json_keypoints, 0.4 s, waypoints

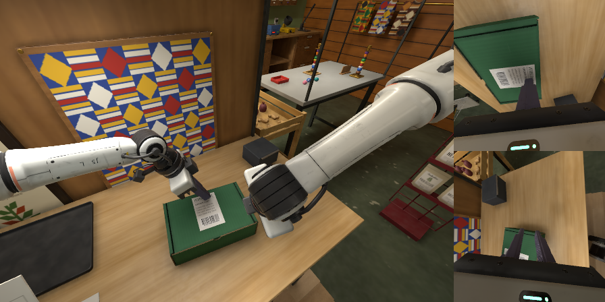R 410 -167 937, 47 -19 -86, -88 -13 -45, 30. L 514 -29 881, 7 -42 -91, 99 15 0, 0. Base. Camera 154 -18 1363, 75 -17 -65, -22 -98 0
{"right": {"points": [354.2, -144.2, 1041.0, 432.6, -163.7, 948.7, 388.3, -170.2, 926.2]}, "left": {"points": [505.5, 21.6, 989.4, 523.4, -27.1, 880.7, 503.6, -30.2, 880.7]}, "base": [0.0, 0.0, 0.000]}

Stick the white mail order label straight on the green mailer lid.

{"right": {"points": [353.7, -144.1, 1041.4, 432.2, -163.6, 949.2, 387.9, -170.1, 926.6]}, "left": {"points": [456.1, 13.9, 978.0, 474.1, -34.8, 869.3, 454.4, -37.9, 869.3]}, "base": [-0.1, 0.0, 0.000]}
